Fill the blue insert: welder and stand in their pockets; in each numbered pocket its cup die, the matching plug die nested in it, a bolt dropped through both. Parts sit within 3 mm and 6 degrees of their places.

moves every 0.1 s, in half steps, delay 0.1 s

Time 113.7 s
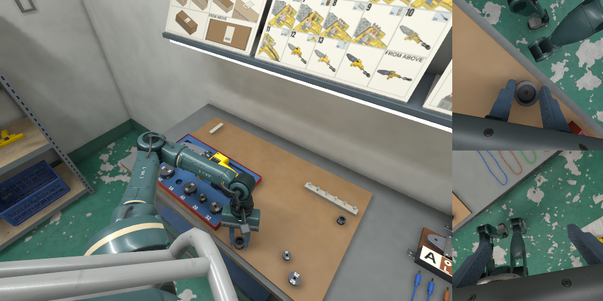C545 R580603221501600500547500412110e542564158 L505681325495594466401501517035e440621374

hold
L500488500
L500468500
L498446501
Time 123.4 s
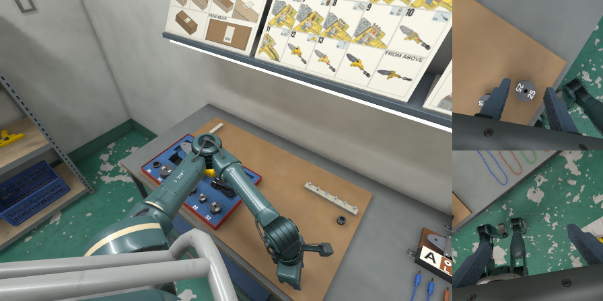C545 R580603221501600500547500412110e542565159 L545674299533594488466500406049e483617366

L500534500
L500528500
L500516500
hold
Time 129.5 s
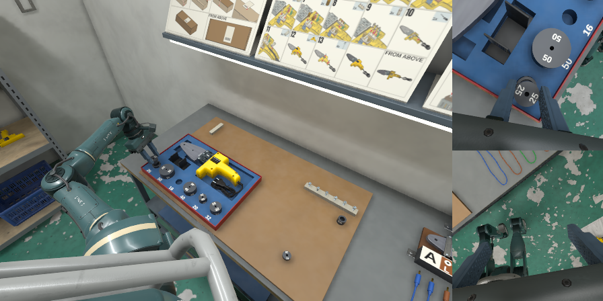C545 R580603221501600500547500412110e542565158 L421672410533594489466501406033e385624344

L502510499
L500510500
L500510500
L500512500
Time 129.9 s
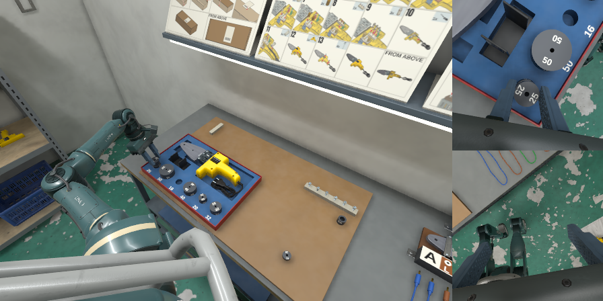C545 R580603221501600500547500412110e542565158 L422674410533594489466501406033e385624344

L500512500
L500510500
L500508500
L500506500
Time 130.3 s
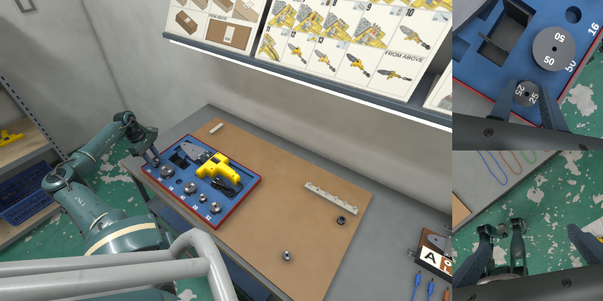C545 R580603221501600500547500412110e542565158 L422676410533594489466501406033e385624344

hold
hold
L500500500500500500514
hold
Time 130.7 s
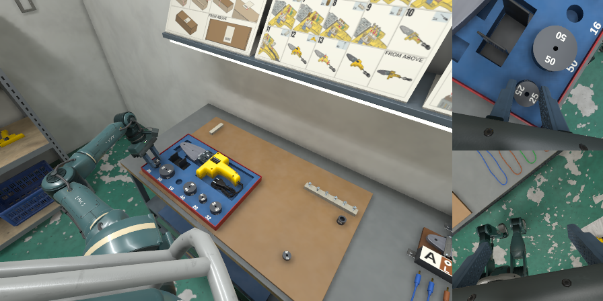C545 R580603221501600500547500412110e542565158 L422677410533594489466501406033e385624344

hold
hold
hold
L500498500
L500496500
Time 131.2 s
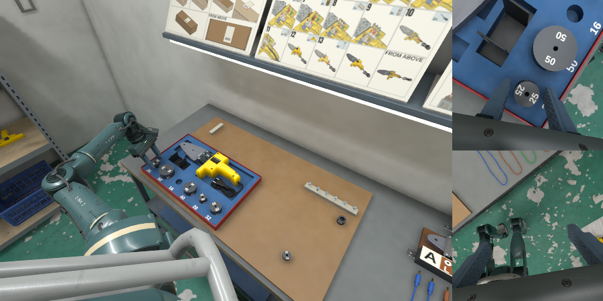C545 R580603221501600500547500412110e542565158 L422677410533594489466501406047e385624344

L500484500
L502468499
L514450495
L533440488e501498502
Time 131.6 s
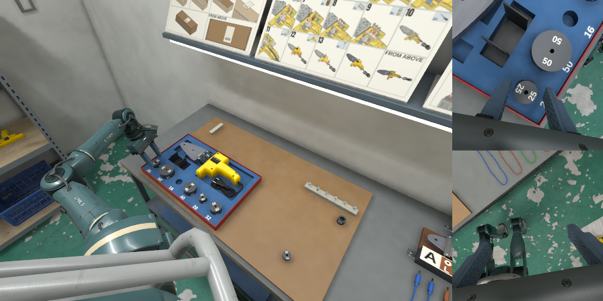C545 R580603221501600500547500412110e542565158 L422672410533594489466501406047e385624343

L558450478
L581474469
L593492466
L597500465
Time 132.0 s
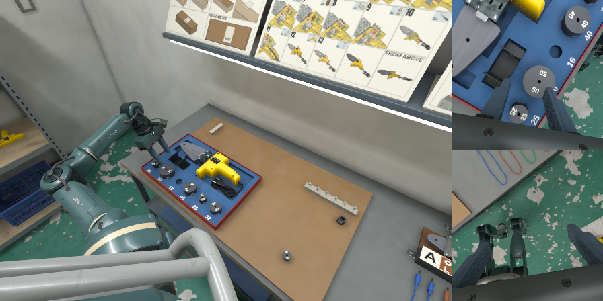C545 R580603221501600500547500412110e542565158 L436663404533594489466501406047e385623344

L596504464
L596504464e516500520
Re497496502 L598502463e524502528
L596500464e529498531
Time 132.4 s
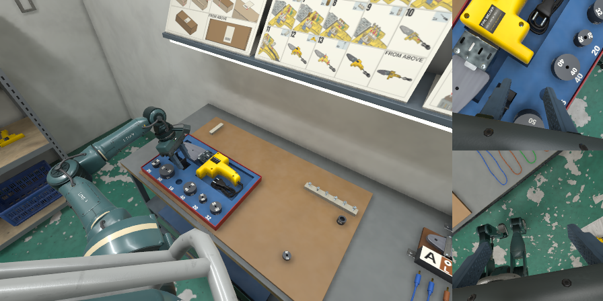C545 R580603221501600500547500412110e542565158 L457664396533594489466501406047e388622348

L596500464e532494534
L596504464
L597502465
L595502465
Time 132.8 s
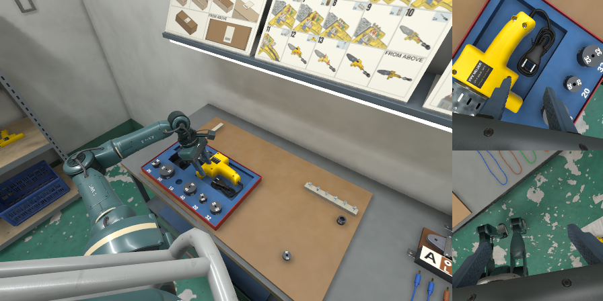C545 R580603221501600500547500412110e542564159 L479664388533594489466501406047e396621355

L596500464
L596502464
L596502464
L596502464
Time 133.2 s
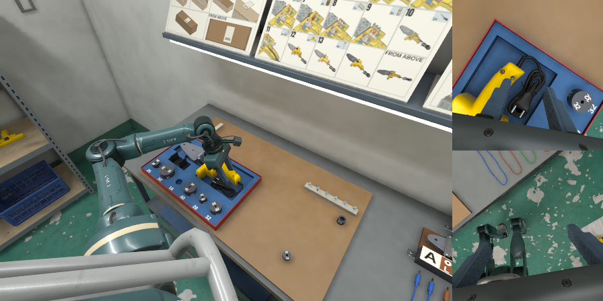C545 R580603221501600500547500412110e542564159 L497664381533594489466501406047e408619364

L595502465
L596502464
L597502465
Re500500500 L597500465e590488519
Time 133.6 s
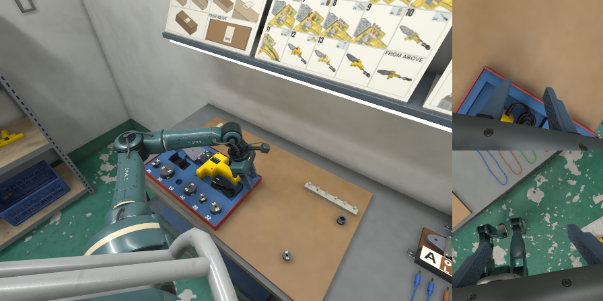C545 R580603221501600500547500412110e542564159 L521665372533594488466500406047e426618372

L595500465e593486512
L595500465e591490506
L596504464
L596504464
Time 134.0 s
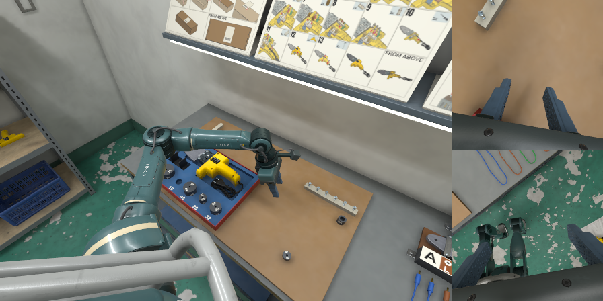C545 R580603221501600500547500412110e542564159 L542665365533594488466500406047e447615375

L596502464
L596500464
L596502464
L596502464
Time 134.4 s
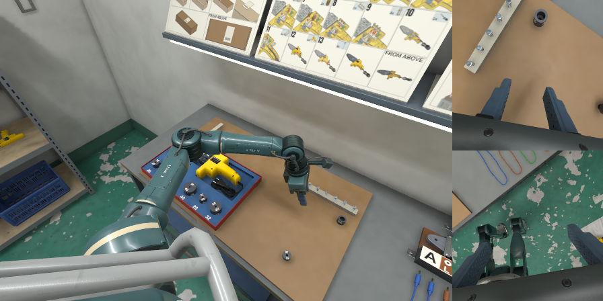C545 R580603221501600500547500412110e542564159 L564665356533594488466500406047e469615372

L596502464
L595502465
L588512467
L577528472
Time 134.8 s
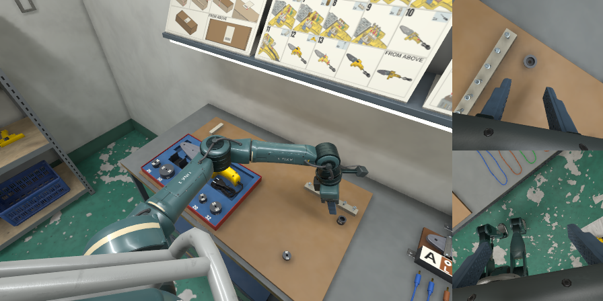C545 R580603221501600500547500412110e542564159 L582666349533594488466500406047e490616362

L553536481
L524538493
L506528501
hold
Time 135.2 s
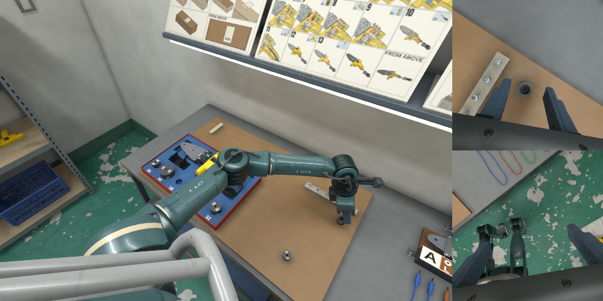C545 R580603221501600500547500412110e542564159 L594673345533594488466500406047e501619353

L500502500
hold
hold
L500514500500500500493
L500528500
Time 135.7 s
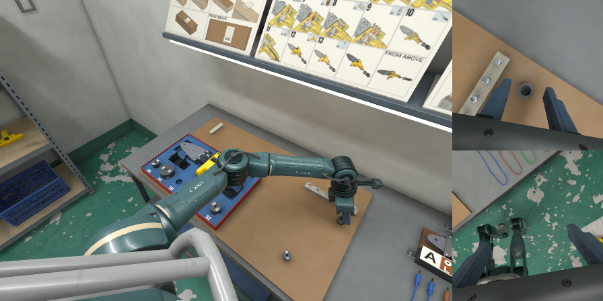C545 R580603221501600500547500412110e542564159 L594674345533594488466500406047e501620353

L500532500
L500524500
L498514501
hold
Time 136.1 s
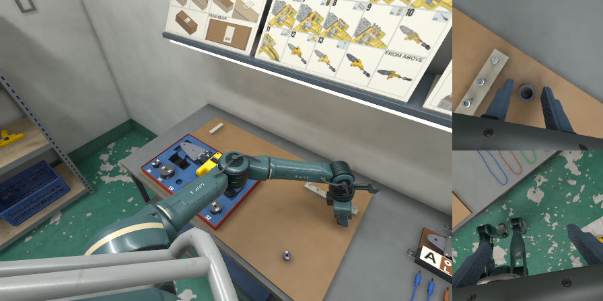C545 R580603221501600500547500412110e542564159 L594680345533594488466500406040e501623353

L500500500
hold
hold
L500500500500500500474
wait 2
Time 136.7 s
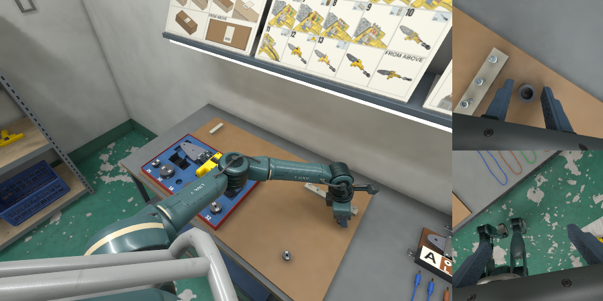C545 R580603221501600500547500412110e542564159 L594681345533594488466500406040e501623353

hold
hold
hold
L500490500
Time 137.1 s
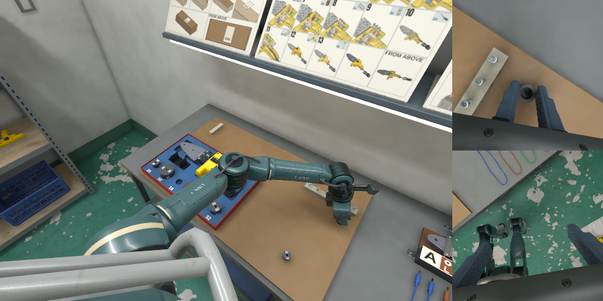C545 R580603221501600500547500412110e542564159 L594681345533594488466500406025e501623353

L500470500
L498446501
L494430502
L476428507500502500500e476460521
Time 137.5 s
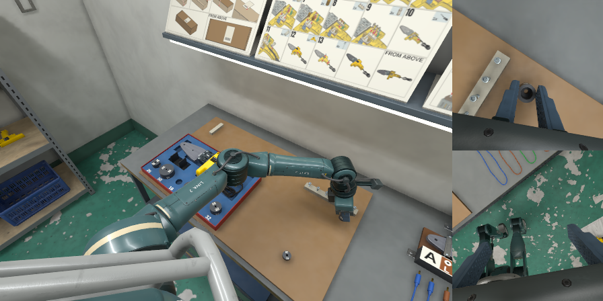C545 R580603221501600500547500412110e542564159 L594672345533594488466501406025e501620353

L447442514500504500500e450460541
L422464524498506501500e428480554
L408484529498506501500e414492556
L401498529500506500500
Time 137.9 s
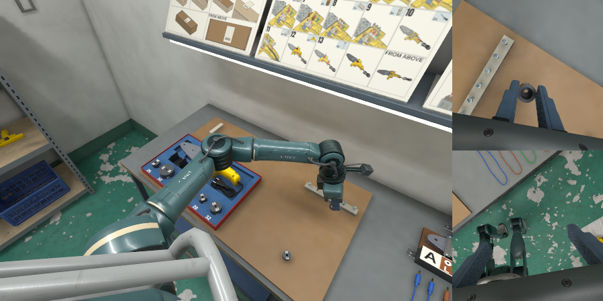C545 R580603221501600500547500412110e542564159 L581661349533593487463501407025e491613361

L398502528501508502500
L399500530499508503500
L399502530498508501500
L399502530498508501500
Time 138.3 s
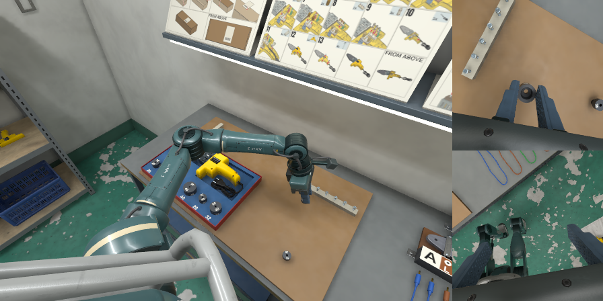C545 R580603221501600500547500412110e542564159 L559662355532594486458501409025e470613371

L399502530498506501500
L401500529500506500500
L401502529501508502500
L399502530499508503500
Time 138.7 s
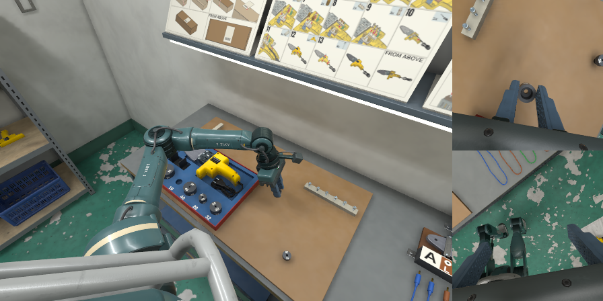C545 R580603221501600500547500412110e542565159 L540662361532593485454501411025e448615375

L399500530498508501500
L401500529500508500500
L401500529500506500500
L401500529498506501500
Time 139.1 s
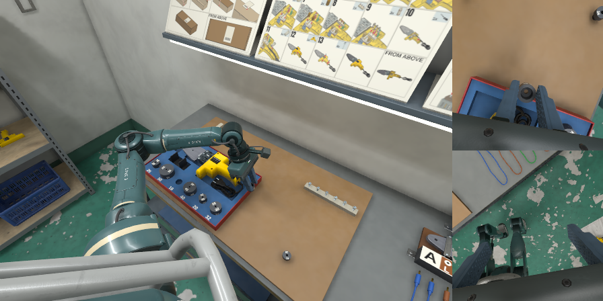C545 R580603221501600500547500412110e542565159 L515662368531594483449501414025e426617372

L401500529499508503500
L401500529501508502500
L401500529500506500500
L401500529500506500500
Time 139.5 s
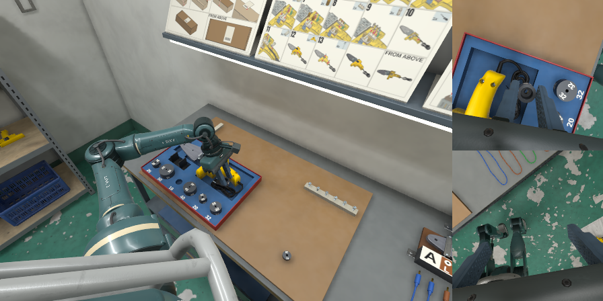C545 R580603221501600500547500412110e542565159 L493662374530594481444501417025e408619364

L400502531501506502500e441512453
L400502531499506503500e447516454
L401500529498508501500e452512455
L401500529500508500500e458506456
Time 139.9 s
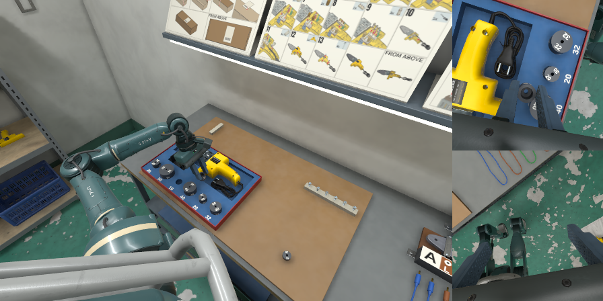C545 R580603221501600500547500412110e542564159 L474662380529594480441501419025e394621354

L403502527500506500500e466508460
L413516525501506502500
L431542520501506502500
L459552514
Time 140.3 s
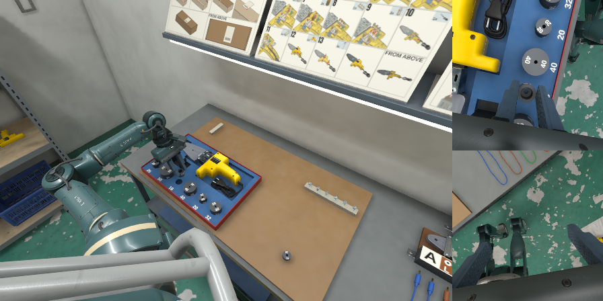C545 R580603221501600500547500412110e542564159 L451665386527594479436501423025e386623345

L481546508
L494530502
L500514500500500500500
hold
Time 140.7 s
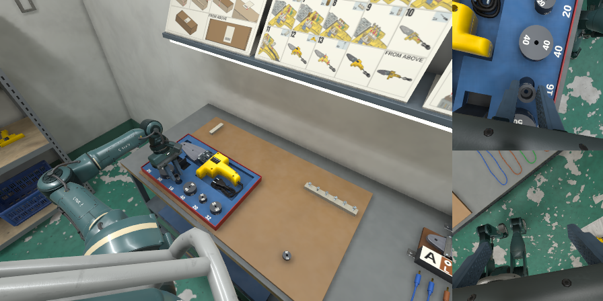C545 R580603221501600500547500412110e542564159 L447674388527594479436501423025e384623342

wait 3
L502500499
L505500494
L507502493
L507504496
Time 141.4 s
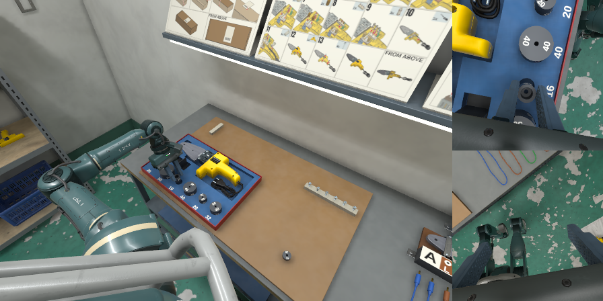C545 R580603221501600500547500412110e542564159 L448674388527594479436501424025e384623342

L503508498e499506498
L500512500e499506498
L500512500e499502498
L500510500e499502498
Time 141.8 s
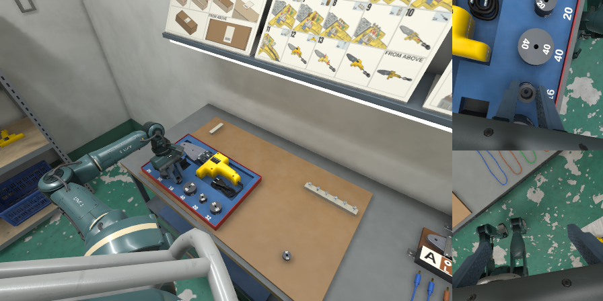C545 R580603221501600500547500412110e542564159 L449676387527594479436501423025e384624342

L500510500
L500512500
L500512500
hold
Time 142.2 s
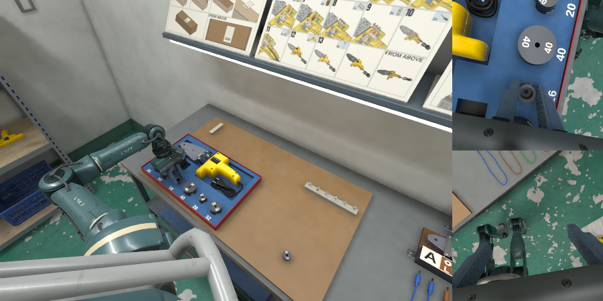C545 R580603221501600500547500412110e542564159 L449678387527594479436501423025e384624342

L500502500
hold
hold
L500500500500500500515
hold
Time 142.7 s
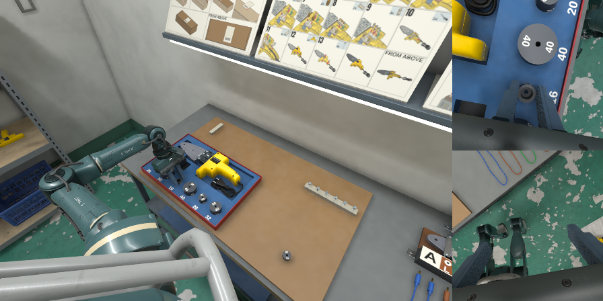C545 R580603221501600500547500412110e542564159 L449679387527594478436501423025e384624342

hold
hold
hold
L500498500
L500496500
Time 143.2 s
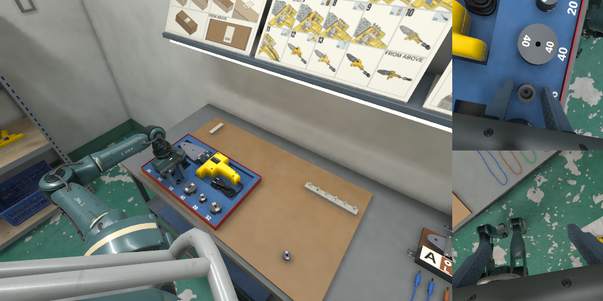C545 R580603221501600500547500412110e542564159 L449679387527594478436501424040e384624342

L500482500
L500464500
L509446492
L522430483e503500505
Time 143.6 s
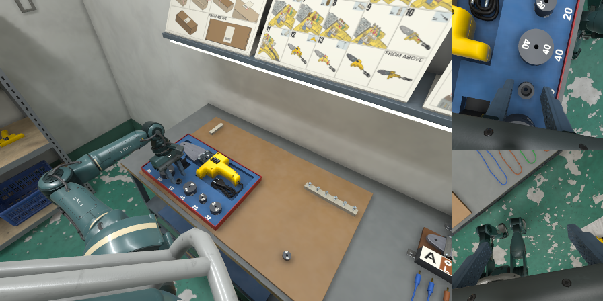C545 R580603221501600500547500412110e542564159 L449675387527594479436501423040e384623342

L544442468e507500510
L566470451e514500517
L579490439e517498522
L584500435e520498525
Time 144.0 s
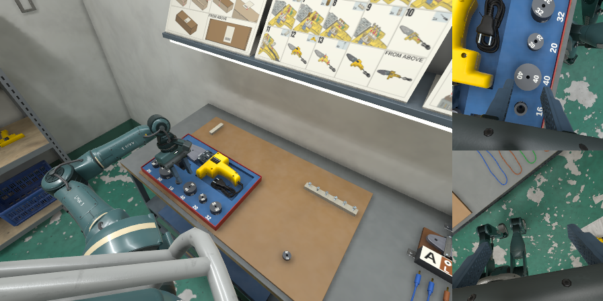C545 R580603221501600500547500412110e542564159 L460663378527594479436501424040e386623344

L583504434
L584502435
L584504435
L583504437
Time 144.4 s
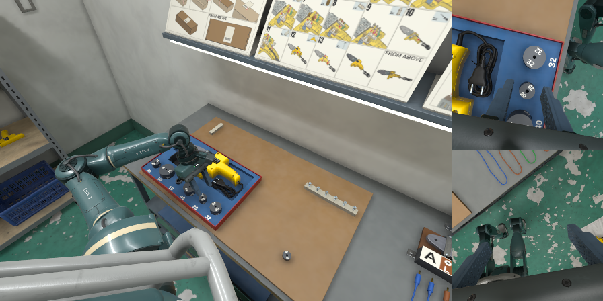C545 R580603221501600500547500412110e542564159 L478664364527594479436501424040e392622351

L584504435
L584504435
L583504437
L584502435
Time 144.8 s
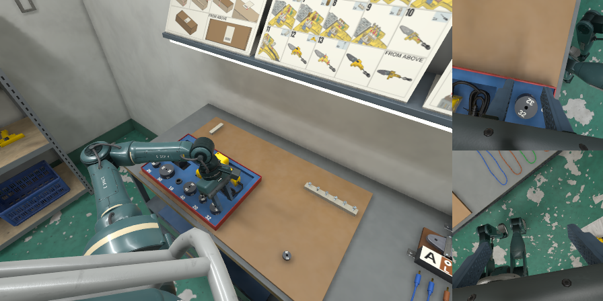C545 R580603221501600500547500412110e542564159 L497665349527594478436501424040e405619362

L584502435
L583502437
L584504435e612486526
L583504437
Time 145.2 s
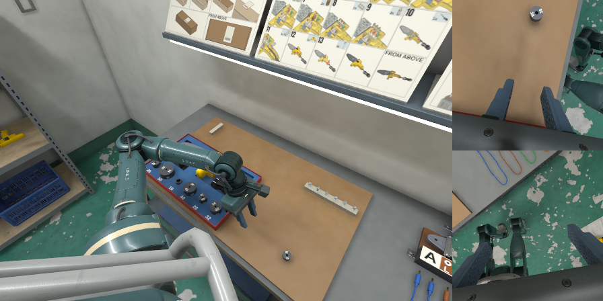C545 R580603221501600500547500412110e542564159 L515665335527594478435500424040e427618372

L585502437
L583504437
L578514440
L568526447
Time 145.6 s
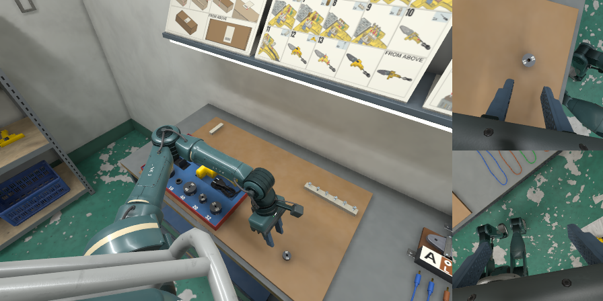C545 R580603221501600500547500412110e542564159 L534666321527594478435500424040e453615374

L544536465
L522538485
L506526498
L500510500
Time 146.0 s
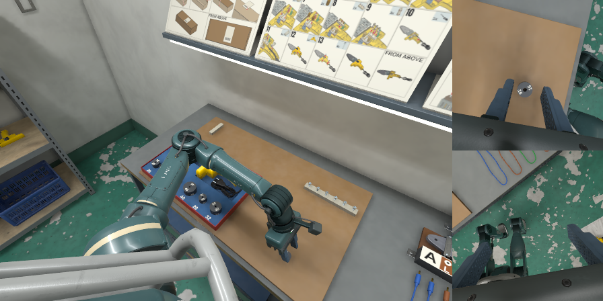C545 R580603221501600500547500412110e542564159 L542674315527594478436500424040e468618372

hold
hold
hold
L500516500e500498500
L501530502
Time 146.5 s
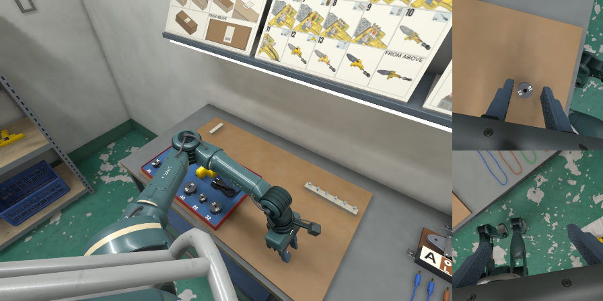C545 R580603221501600500547500412110e542564159 L542674315527594478436501424040e468618372

L501534502
L498530501
L500516500
hold
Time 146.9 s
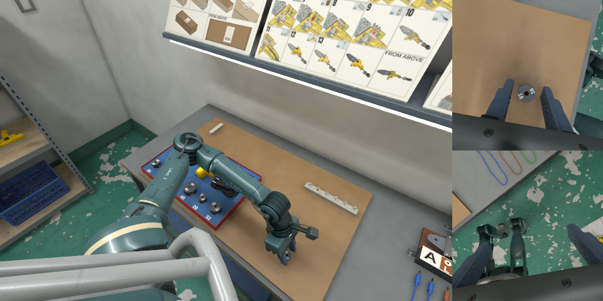C545 R580603221501600500547500412110e542564159 L542681315527594478435501424040e468620372

L500500500
hold
hold
L500500500500500500474
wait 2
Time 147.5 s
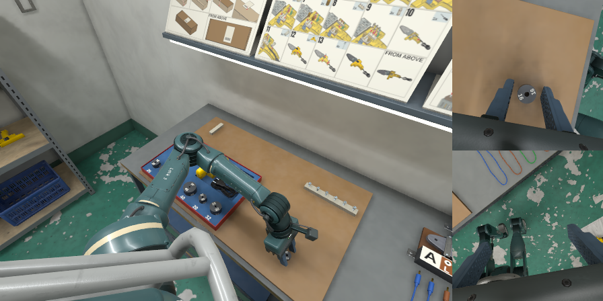C545 R580603221501600500547500412110e542564159 L542681315527594478436501424038e468621372

hold
hold
hold
L500490500
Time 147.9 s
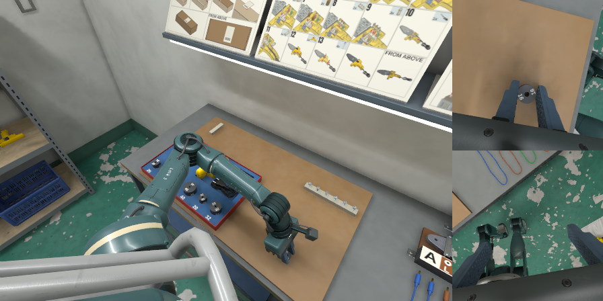C545 R580603221501600500547500412110e542564159 L542681315527594478436501424025e468621372

L500470500
L498448501
L495430503
L480428513
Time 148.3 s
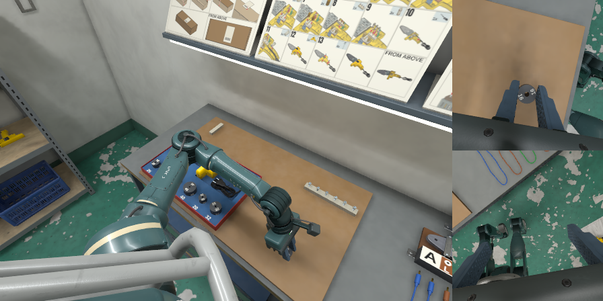C545 R580603221501600500547500412110e542564159 L542673315527594478436501424025e467618372

L459442533
L439464549
L424484559
L419496562
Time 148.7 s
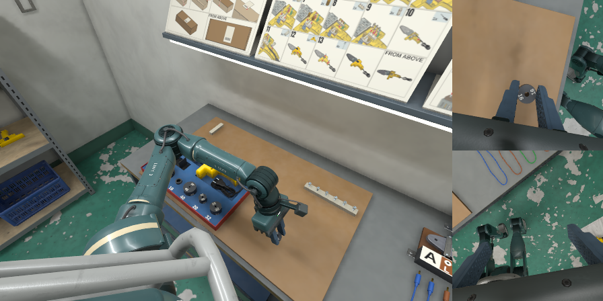C545 R580603221501600500547500412110e542564158 L533663321527594478436501424025e455614374

L419502562
L419502562
L419500562
L419500562
